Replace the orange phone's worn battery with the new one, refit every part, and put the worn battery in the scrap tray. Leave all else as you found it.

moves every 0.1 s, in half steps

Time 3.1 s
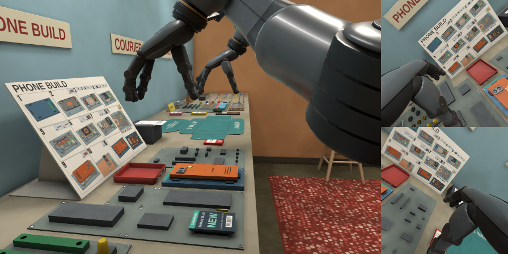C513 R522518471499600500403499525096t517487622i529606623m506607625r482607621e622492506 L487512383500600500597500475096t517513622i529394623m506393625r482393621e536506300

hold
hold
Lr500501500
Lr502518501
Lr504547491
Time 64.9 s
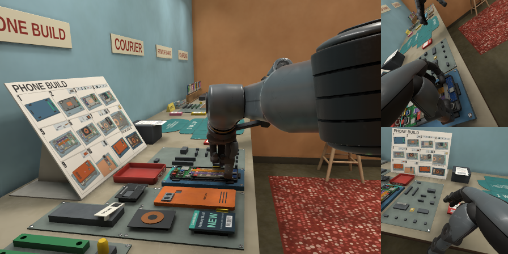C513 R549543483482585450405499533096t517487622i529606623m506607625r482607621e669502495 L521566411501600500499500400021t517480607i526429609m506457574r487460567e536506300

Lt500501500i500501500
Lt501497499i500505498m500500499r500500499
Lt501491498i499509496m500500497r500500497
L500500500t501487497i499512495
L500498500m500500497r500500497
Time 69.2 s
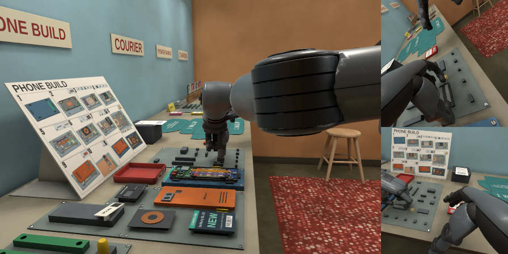C513 R549543483482585450405499533096t517487622i529606623m506607625r482607621e669503495 L519566441501600500498500400026t517483608i527425610m506456575r487460566e530509329

L500482500
L500488500
hold
hold
L502494496500494500500t500497500i499503500
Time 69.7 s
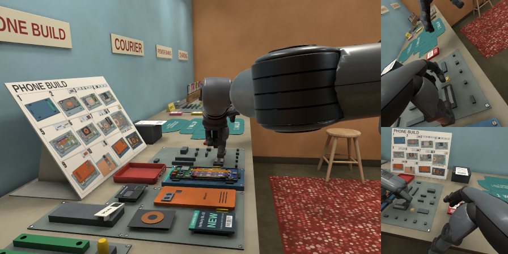C513 R549543483482585450405499533096t517487622i529606623m506607625r482607621e669503495 L519564441501600500499500400026t517483608i527425610m506456575r487460567e530508328

L502488490500488500500t500491500i499509500
L501488481500478500500t500488500i499513500
L501492477501470503500t500490500i499513500
L503496473502466501500t500494500i499506499
L503496473502464501500t500496500i499506499
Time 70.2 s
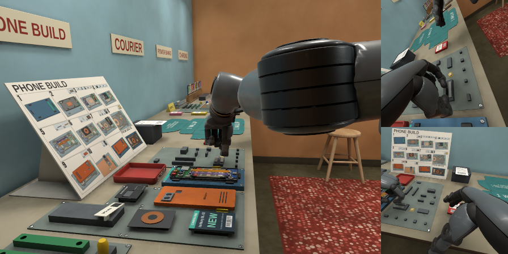C513 R549543483482585450405499533096t517487622i529606623m506607625r482607621e669503495 L520562435500600501523501403005t517470608i525440609m506456575r487460567e531507322

L501498472502464501500t500496500
L503498473502464501500t500502499i500501499
L502498475502464501500t501501499i500504499m500500498r500500499e504502480
L502498475502464501500t500499500i500500501m500499500r500500501e504504486
L501500472502464501500t500496500i500500501m500500501r500500501
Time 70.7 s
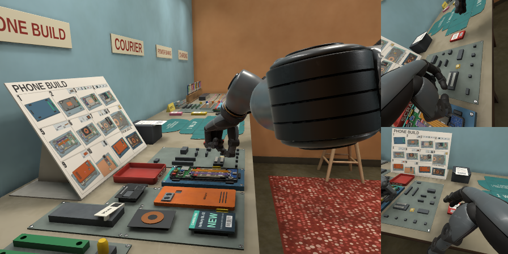C513 R549543483482585450405499533096t517487622i529606623m506607625r482607621e669502495 L520561428498600503554503416002t517469608i525444609m506456574r487460567e532509315

L503500473502464501500t500499500i500499500m500500501r500500501
L502500475499464502500t500498499i500502499m500500499r500500499
L502500475499464502500t500498500i500499500m500500499r500500499
L503500473502464501500t500498500i500501500
L501500472502464501500i500499500m500500501
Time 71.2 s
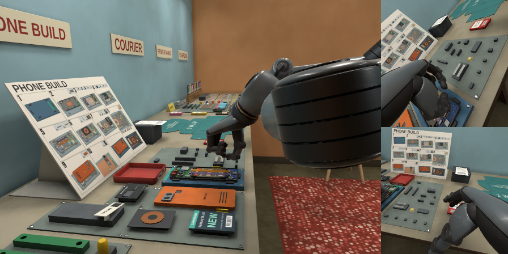C513 R549543483482585450405499533096t517487622i529606623m506607625r482607621e669502495 L520561421496600503579505439000t517465607i525444609m506456574r487460566e533513313

L501500472500464500500t500499500e500502500
L502502475499464502500i500499500
L502502475499464502500
L503502473502464501500
L503504473502464501500
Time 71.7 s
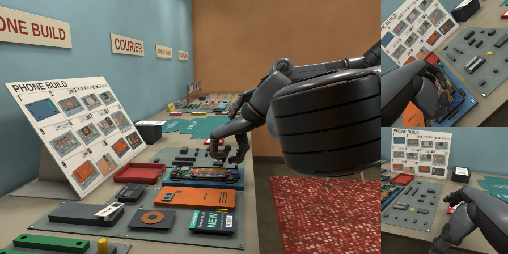C513 R549543483482585450405499533096t517487622i529606623m506607625r482607621e669502495 L521561413494600503595506469000t517465607i525443609m506456575r487460566e533515314

L503504473500464500500
L502504475499466502500e499508513
L501506477499468502500e499506508
L501510483500476500500
L500514489500484500500
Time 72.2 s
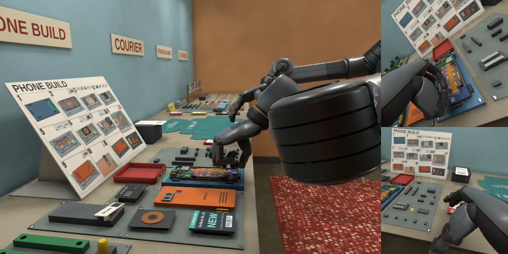C513 R549543483482585450405499533096t517487622i529606623m506607625r482607621e669502495 L521563408493600502600507496000t517465607i525443609m506456575r487460566e533518316

L500510494
hold
hold
L500506500
L500512500
L500514500
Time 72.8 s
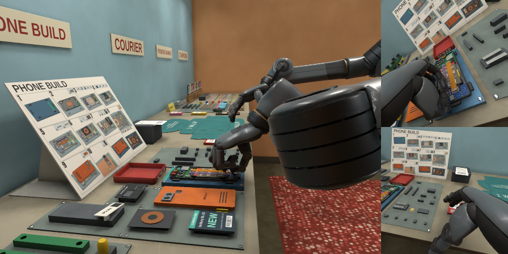C513 R549543483482585450405499533096t517487622i529606623m506607625r482607621e669502495 L521566407493600501600507498000t517465607i525443609m506456575r487460566e533519316

L500512500
hold
hold
Lt500498500i500502500
Lt500496500i500504500
Li500504500
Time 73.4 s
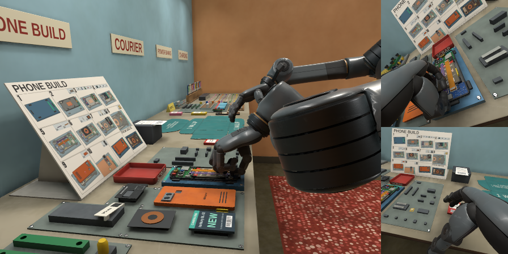C513 R549543483482585450405499533096t517487622i529606623m506607625r482607621e669502495 L521567407493600501600507498000t517463607i525444608m506456575r487460566e534520316

Lt500496500i500504500
Lt500501500i500500501
R500500500 Lt501491495i499508495m500500498r500500499
Lt504482489i499516488m500500497r500500497
Lt505476483i498521482
Lm500500497r500500497
Lt505475483i498522482m500500497r500500497
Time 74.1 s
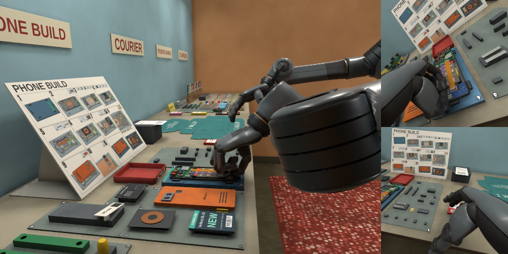C513 R549543483482585450405499533096t517487622i529606623m506607625r482607621e669502495 L521567407493600501600507498000t517462608i525446609m506456571r487460563e534520316

Lm500500497r500500497
Lm500500497r500500497
hold
Li498523481m500500497r500499497
hold
L498500499m500500497
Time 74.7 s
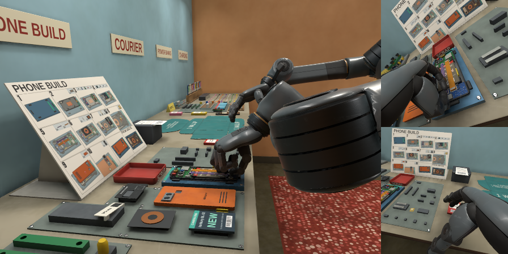C513 R549543483482585450405499533096t517487622i529606623m506607625r482607621e669502495 L521567407493600501600507498000t517462608i525446609m506456566r487459558e534520316

L498498499m500500497r500499499
L500494500
L500490500
L500484500
L500482500
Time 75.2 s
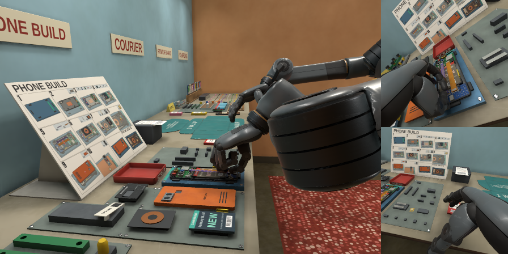C513 R549543483482585450405499533096t517487622i529606623m506607625r482607621e669502495 L521565407493600501600507498000t517462608i525446609m506456563r487458557e533519316

L500488500
hold
hold
L494490515
L486484533
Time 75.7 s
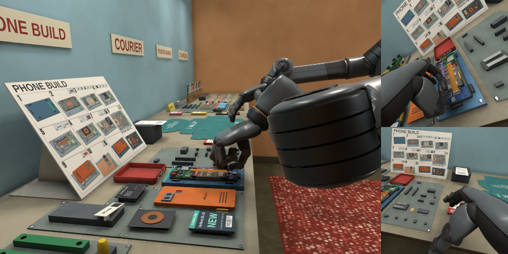C513 R549543483482585450405499533096t517487622i529606623m506607625r482607621e669502495 L520563408493600501600507498000t517462608i525446609m506456563r487458557e533518317

L474486558501498498500e490488554
L463492578e492488572
L460494592e496490583
L458496595503500499500e503494588
L458500597e508490590
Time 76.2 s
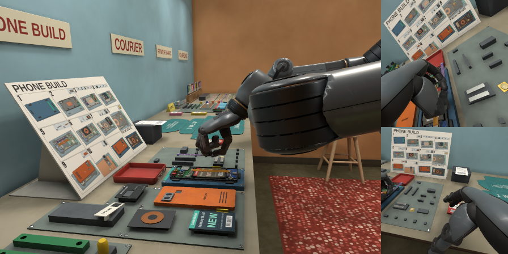C513 R549543483482585450405499533096t517487622i529606623m506607625r482607621e669502495 L511560429495600502600505499000t517462608i525446609m506456563r487458557e532516337

L456502595503500499500
L457510593
L463518584503500499500
L475532555
L489544521
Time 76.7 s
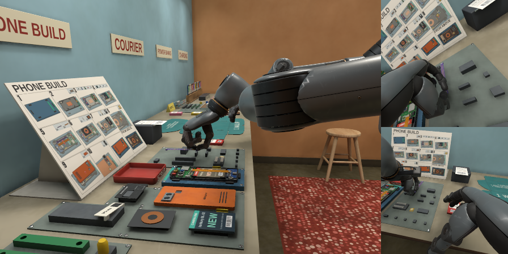C513 R549543483482585450405499533096t517487622i529606623m506607625r482607621e669502495 L502564451496600502600504500000t517462608i525446609m506456563r487458557e538515358

L497538501
L499524497
hold
L502504501
hold
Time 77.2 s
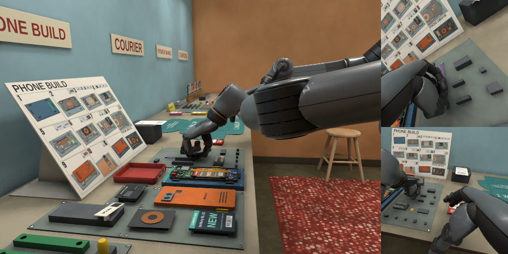C513 R549543483482585450405499533096t517487622i529606623m506607625r482607621e669502495 L501570452496600503600504500000t517462608i525446609m506456563r487458557e539518359

hold
Lt504480487i498518486m500499500r500499499
Lt501493496i499507496m500499500r500499500
Lt500501500i500499500m500501500r500501500
Lt500502500m500501500r500501501
Lt500502500i500497500
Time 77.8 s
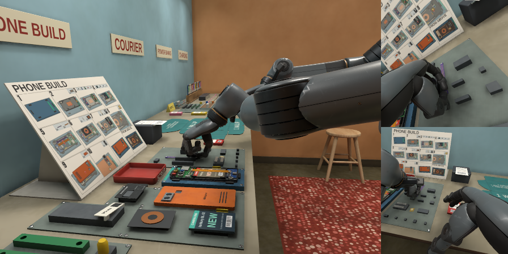C513 R549543483482585450405499533096t517487622i529606623m506607625r482607621e669502495 L501570451496600503600504500000t517462608i525446609m506456563r487458557e538518359

Lt500503500i500497500
Li500497500
Lm500500503r500501502
Lm500500506r500501505
Lm500500508r500502506
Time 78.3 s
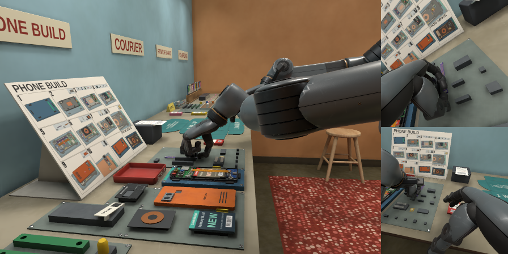C513 R549543483482585450405499533096t517487622i529606623m506607625r482607621e669502495 L501570451496600503600504500000t517465608i525442609m506456566r487459560e538518359

L500498500t501499500m500500506r500501506
L500492500m500500505r500500504
L500484500i500501500
L500480500m500500502r500500502
L500482500r500500501e496486498
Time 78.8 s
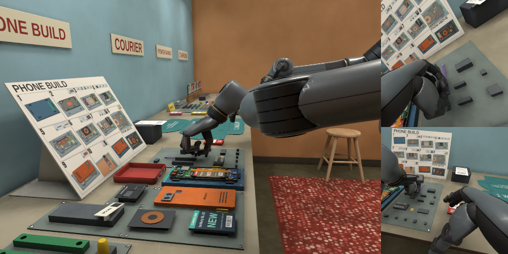C513 R549543483482585450405499533096t517487622i529606623m506607625r482607621e669502495 L501567452496600503600504500000t518464608i525443609m506456574r487460566e538517359

Lm500500501
hold
hold
L504486491
L511474479
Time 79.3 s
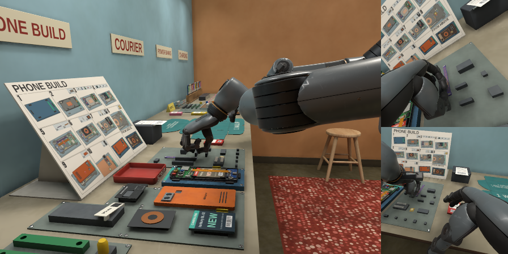C513 R549543483482585450405499533096t517487622i529606623m506607625r482607621e669502495 L501565451496600503600504500000t518464608i525443609m506457575r487460567e537515358

L523474455499500502500
L534484434
L541492422e479502424
L545496417497500501500
L547500413
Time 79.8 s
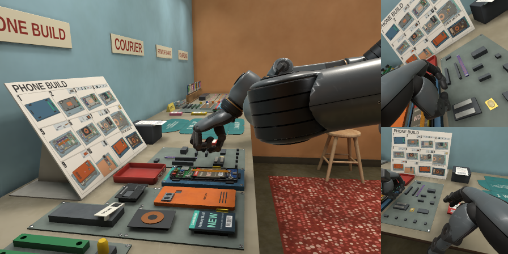C513 R549543483482585450405499533096t517487622i529606623m506607625r482607621e669502495 L510561434494600503600506499000t518464608i525443609m506457575r487460567e532516341

L546502415
L542506420498500499500
L540508425497500501500
L529514445
L518516466e503504471
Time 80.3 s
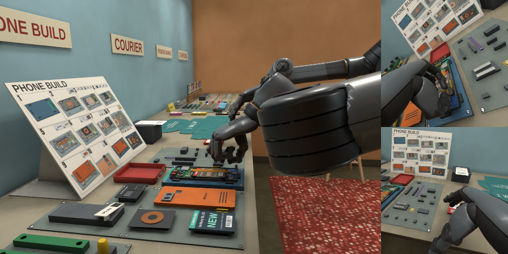C513 R549543483482585450405499533096t517487622i529606623m506607625r482607621e669502495 L521563414493600502600507499000t518464608i525443609m506457575r487460567e532519323

L508512486e501498487
hold
hold
hold
hold
L501506498
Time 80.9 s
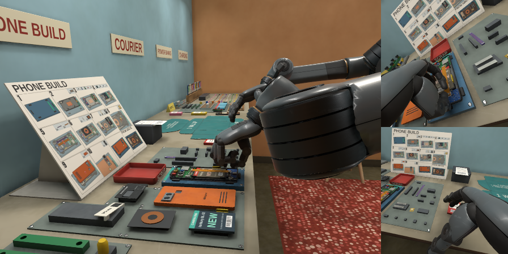C513 R549543483482585450405499533096t517487622i529606623m506607625r482607621e669502495 L522564412493600501600507499000t518464608i525443609m506457575r487460567e533519322

L501514498
L501516498
L502512501
hold
L500504500500502500500
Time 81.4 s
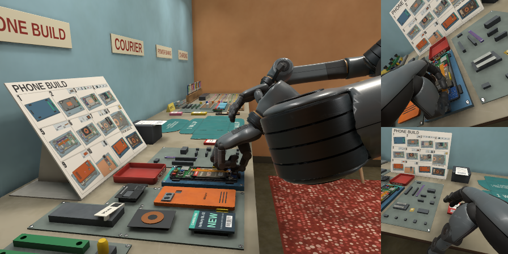C513 R549543483482585450405499533096t517487622i529606623m506607625r482607621e669502495 L522567412493600501600507499000t518464608i525443609m506457575r487460567e533520322

hold
Li500499500
Lt500497499i500502500
Lt500495499i500505500
Lt500500499
Li500504500
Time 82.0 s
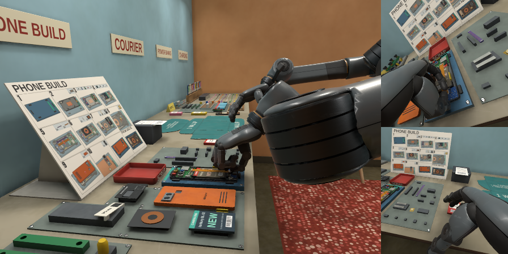C513 R549543483482585450405499533096t517487622i529606623m506607625r482607621e669502495 L522567412493600502600507498000t517463608i525446609m506457575r487460567e533520321

Lt501496498i500503498m500500499r500500499
Lt501495498m500500498r500500498
L503502499t501494498i500503498m500500497
Lt501494498i500505497r500500498
Lt501494497m500500498
Lt501493497i500507496m500500498r500499498
hold
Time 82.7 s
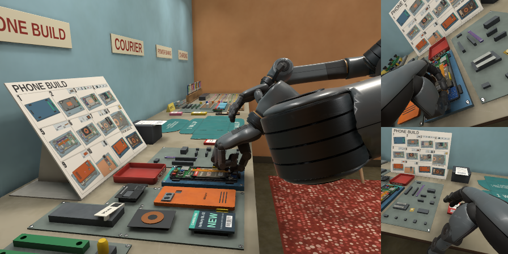C513 R549543483482585450405499533096t517487622i529606623m506607625r482607621e669502495 L522567412493600501600507498000t518462607i525446609m506456570r487459563e533520321

L500500500t501492496i499508495
L500496500
L500494500t501491496i499509495m500500499r500500499
L500490500t501490495i499510494
L501482498
L501480498t502488494i499511493m500500499r500500499
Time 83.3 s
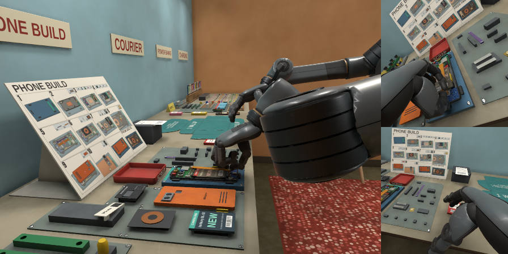C513 R549543483482585450405499533096t517487622i529606623m506607625r482607621e669502495 L522565412493600501600507498000t517462608i525446609m506456569r487459562e533519321

L500488500
Lt503487493i499512492
hold
Lt503485492i499514491m500500499r500500499
L499498502
L490490513
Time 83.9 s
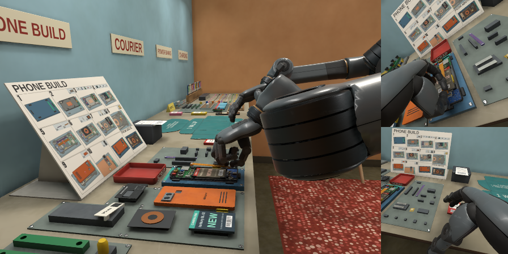C513 R549543483482585450405499533096t517487622i529606623m506607625r482607621e669502495 L522563412493600501600507498000t517462608i525446610m506456568r487459560e533519322

L478484528501498498500t504484490i499515489
L462486549503498497500
L447490569503500497500t504483489i499516488m500499499r500499499e495484554
L438496581503500497500
L435500583503500497500t504481488i499517487
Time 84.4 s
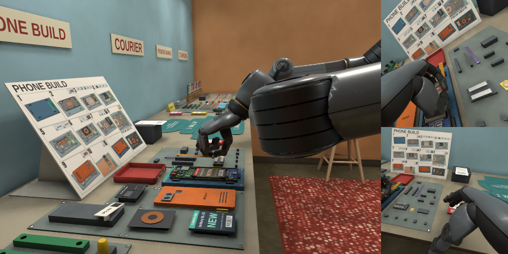C513 R549543483482585450405499533096t517487622i529606623m506607625r482607621e669502495 L511560427496600503600504499000t517462608i525446610m506456567r487458559e532516334

L436508582503500497500
L441516575505500498500
L463532547t505480487i499518486m500500499r500500499
L485544520502500501500e508512518
L497538503t505479486i499519485m500500499
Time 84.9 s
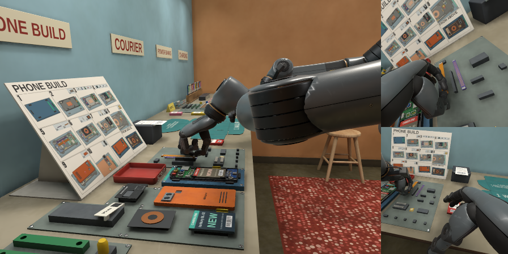C513 R549543483482585450405499533096t517487622i529606623m506607625r482607621e669502495 L499567442498600505600502500000t517462608i525446610m506455566r487458559e534517348

L499524497
Lt505478485i499520484m500500499
L500504500
Lt505477484i498521483m500500499r500500499
hold
Lt504481488i499517487
Lt501493496i499506496
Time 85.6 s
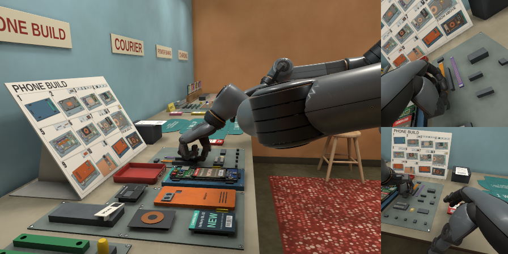C513 R549543483482585450405499533096t517487622i529606623m506607625r482607621e669502495 L499570442498600505600502500000t517462608i525446610m506455565r487458558e535518348

Lt500501500i500499500r500500501
Lt500502500
Lt500503500i500498500
Lt500503500i500497500
Li500497500
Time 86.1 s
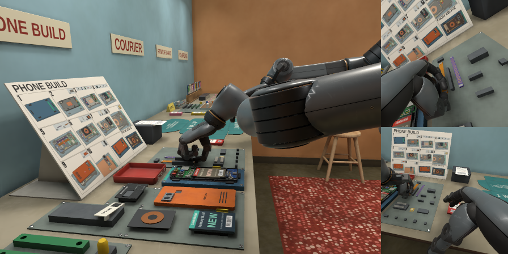C513 R549543483482585450405499533096t517487622i529606623m506607625r482607621e669502495 L499570442498600505600502500000t517464608i525444609m506455565r487458558e535518348

hold
hold
hold
L500498500
L500492500
L500484500m500501503r500501502
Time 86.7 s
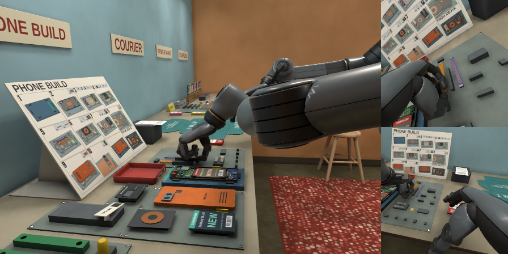C513 R549543483482585450405499533096t517487622i529606623m506607625r482607621e669502495 L499570442498600505600502500000t517465608i525443609m506455565r487458558e535518348

L500482500m500500506r500501505
L502482501t500499500m500501507r500501505
L500488500m500500506r500501505
Lm500500504r500501504
hold
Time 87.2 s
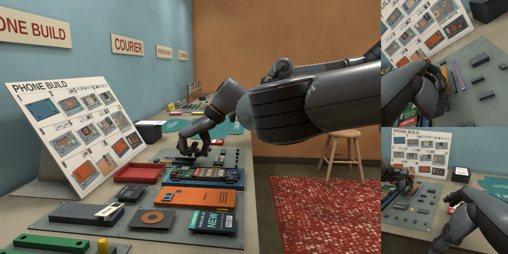C513 R549543483482585450405499533096t517487622i529606623m506607625r482607621e669502495 L499566442498600505600502500000t517464608i525443609m506456573r487460565e534517348

hold
L506482492t500505500i500495500m500500501
L516468478t500511501i501489500
L531470452496500498500t501511500i501489500
L547482429495500496500e487494436
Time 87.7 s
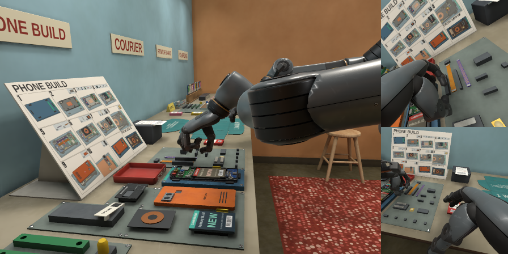C513 R549543483482585450405499533096t517487622i529606623m506607625r482607621e669502495 L503562437498600504600502500012t517473608i526433609m506456575r487460567e533516343

L554492416495500496500
L552502417493502497500
L541514439
L527520461497500497500
L512514481497500497500
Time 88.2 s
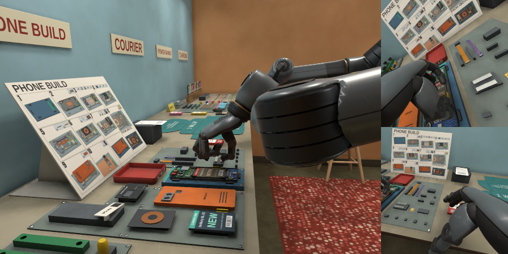C513 R549543483482585450405499533096t517487622i529606623m506607625r482607621e669502495 L514563419500600501600500499016t518476608i526431609m506456575r487460567e532518327

hold
hold
hold
hold
L500508500
L500516500
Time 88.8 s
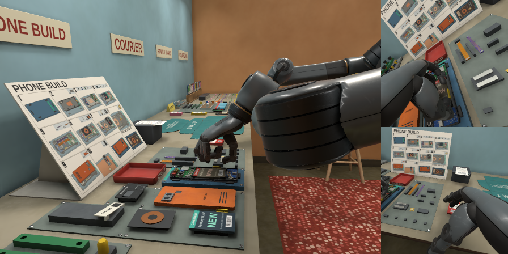C513 R549543483482585450405499533096t517487622i529606623m506607625r482607621e669502495 L515564419501600500600499499016t518476608i526431609m506456575r487460567e532518327

L500518500
L500514500
L500508500
L500504500
hold
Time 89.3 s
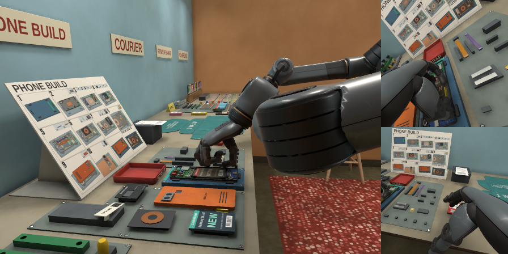C513 R549543483482585450405499533096t517487622i529606623m506607625r482607621e669502495 L515566419501600500600499499016t517476608i526431609m506456575r487460567e532519327

Lt500501500
L500504500t500497500i500503499
Lt500491500i499509499
Lt500497500i500502499
Lt501494498i500505497m500500498r500499498
Lt501493497i500506497m500500497r500500497
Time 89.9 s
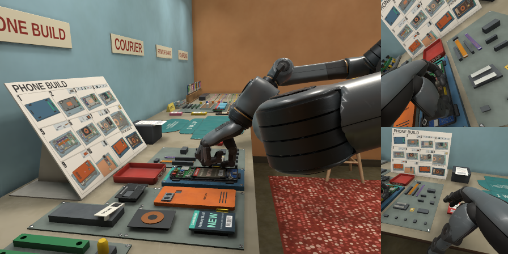C513 R549543483482585450405499533096t517487622i529606623m506607625r482607621e669502495 L515567419501600500600499499007t518470606i526437607m506456574r487460565e532520327

Lm500500497r500500497
Lt501493498i500506498m500500497r500500497
Lt501492497i500508497m500500497r500500497
Lt501491497i499509497m500500497
Lt501490497i499510496m500500497r500499498
